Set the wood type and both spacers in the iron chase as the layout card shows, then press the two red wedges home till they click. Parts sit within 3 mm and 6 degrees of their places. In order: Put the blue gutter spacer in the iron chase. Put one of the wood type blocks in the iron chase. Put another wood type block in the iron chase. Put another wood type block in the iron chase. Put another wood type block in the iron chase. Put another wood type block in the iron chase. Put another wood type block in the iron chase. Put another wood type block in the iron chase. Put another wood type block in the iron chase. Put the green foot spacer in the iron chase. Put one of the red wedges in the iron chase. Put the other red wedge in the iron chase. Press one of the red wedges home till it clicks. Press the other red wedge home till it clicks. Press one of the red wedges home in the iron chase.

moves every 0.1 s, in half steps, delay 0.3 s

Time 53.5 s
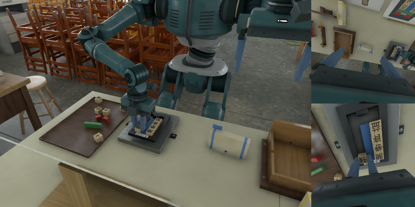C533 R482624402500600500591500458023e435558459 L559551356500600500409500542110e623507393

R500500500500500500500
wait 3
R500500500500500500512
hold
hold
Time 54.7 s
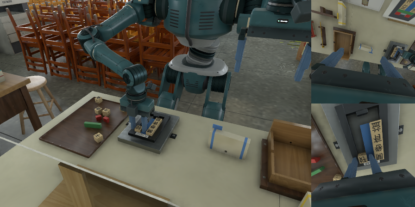C533 R482624402500600500591500458035e434558460 L559551356500600500409500542110e623507393

R465478542
R446486563500502500500
R437494574
R434500579502504501500
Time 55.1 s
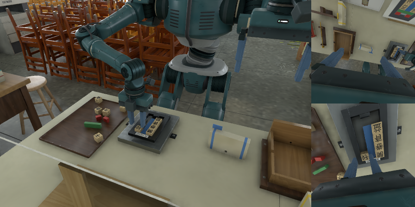C533 R478619406500600499590499457035e430556464 L559551356500600500409500542110e623507393

R433500581
R433500581501504498500
R434500579501504498500
R433500581502504501500
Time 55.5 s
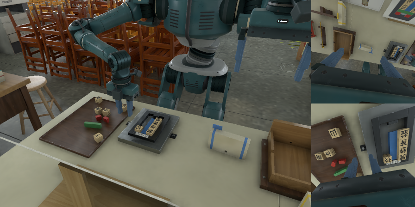C533 R464618422500600499590500456035e419553482 L559551356500600500409500542110e623507393

R433502581502504501500
R434502579500504500500
R434500579500504500500
R438500577
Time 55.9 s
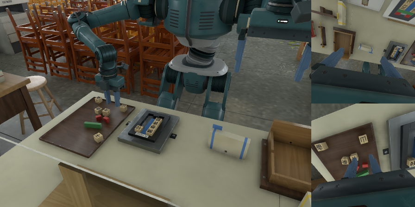C533 R449619440500600500588500453035e413549504 L559551356500600500409500542110e623507393

R442502570500502500500
R451510559
R460516548500502500500
R474520531
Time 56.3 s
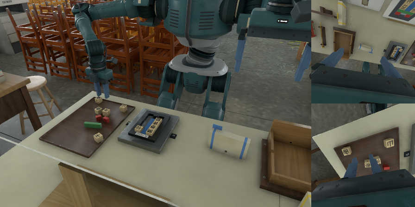C533 R436619456500600499587500451035e413542525 L559551356500600500409500542110e623507393

R486520515
R495516504
hold
R500502500
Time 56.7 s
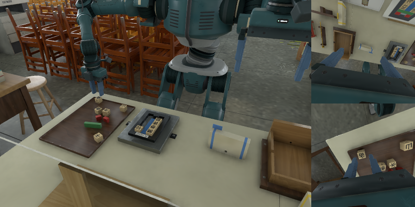C533 R430623463500600499587500450035e415539532 L559551356500600500409500542110e623507393

hold
hold
R498508499503500499500
R498514499
R500520500
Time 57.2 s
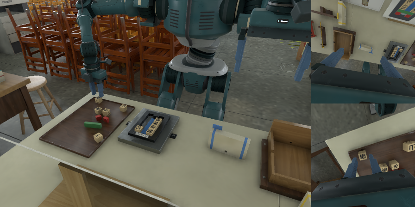C533 R429624463500600499587500450035e415540532 L559551356500600500409500542110e623507393

R499520502
R500516500
R498510499
hold
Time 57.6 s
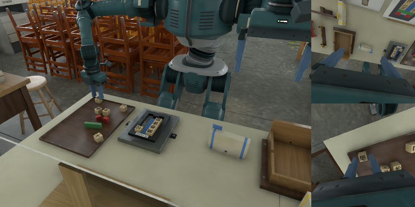C533 R429628463500600500587500450035e415541530 L559551356500600500409500542110e623507393

hold
hold
R500500500500500500478
hold
hold
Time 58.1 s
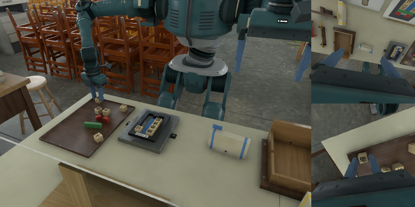C533 R429629463500600500587500450035e415541530 L559551356500600500409500542110e623507393

hold
hold
hold
R502490501
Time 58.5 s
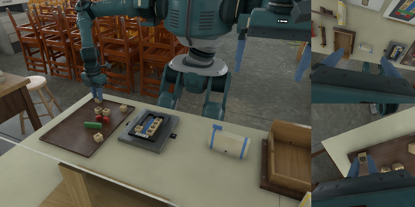C533 R429629463500600500587500450023e415541530 L559551356500600500409500542110e623507393

R503474499
R507456492500488500500
R518442481500468500500
R533446468499448497500
R545464455499434497500e489506456
R551482449499426497500
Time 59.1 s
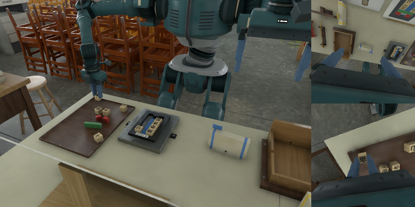C533 R431620462500600500592500460023e415540531 L559551356500600500409500542110e623507393

R550494451499424497500
R545500455500424496500
R544502457502424497500
R543502458501424498500
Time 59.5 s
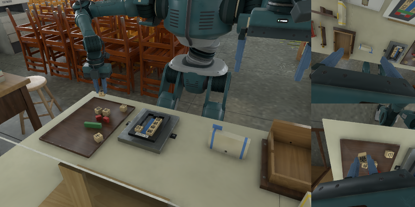C533 R441615452502600500599498512023e413542520 L559551356500600500409500542110e623507393

R541500459501424498500
R540500461502424497500e503504437
R539500462502424497500
R539500462501424498500
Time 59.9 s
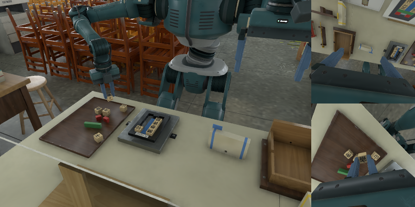C533 R450615444503600503582496558023e413547506 L559551356500600500409500542110e623507393

R539500462501424498500
R540500461501424498500
R538500460503424499500
R540500461503424499500
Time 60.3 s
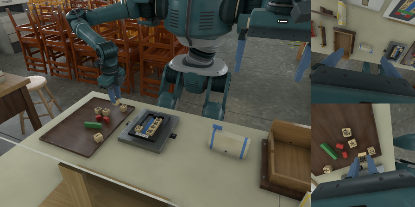C533 R458615436502600506538494592023e415548492 L559551356500600500409500542110e623507393

R541500459503424499500
R542500457503424499500
R543500456502426501500
R548500451502426501500
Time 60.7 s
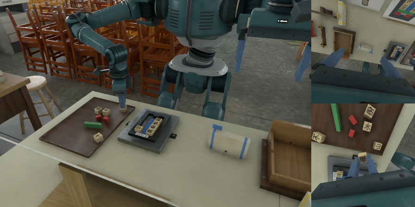C533 R467615427499600508482492598023e420549478 L559551356500600500409500542110e623507393

R551502446502424501500
R550506448502432501500e548494435
R544512454500444500500
R531516467500462500500
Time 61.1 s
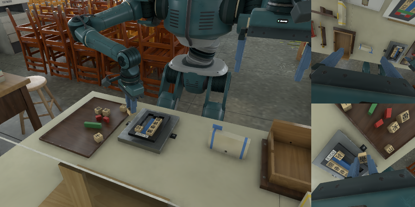C533 R477615417494600507433490573023e428549463 L559551356500600500409500542110e623507393

R514522485500480500500
R502520497498492499500
R500512500
R499504502500500500500
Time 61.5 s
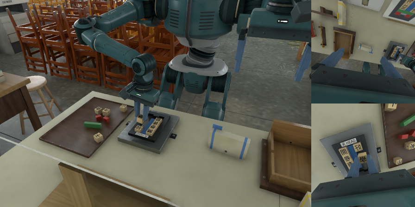C533 R485618408491599505411489544023e435549455 L559551356500600500409500542110e622507393

hold
hold
hold
R502502501
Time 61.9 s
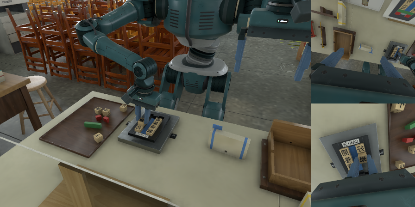C533 R485620408491599505410489543023e435550456 L559551356500600500409500542110e623507393

R501504503500498500500
R501506503
R500506500
R501504498
R502502497
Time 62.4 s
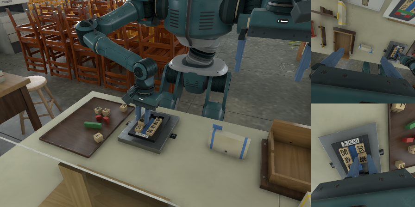C533 R485621409491599505410490542023e435550456 L559551356500600500409500542110e623507393

R502502497
R502504497498500499500
R499506497498500496500
R499508497497500493500
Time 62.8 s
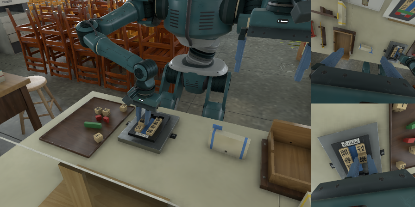C533 R485622408491599505410490542023e436551455 L559551356500600500409500542110e623507393

R499510497496500491500
R498510499494500490500
R498508499494500490500
R498504499497500493500
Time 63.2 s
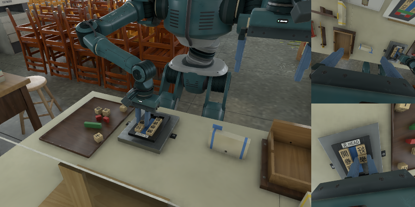C533 R485624408496600502409495542023e434552457 L559551356500600500409500542110e623507393

hold
R500500500
hold
R500500500500500500512
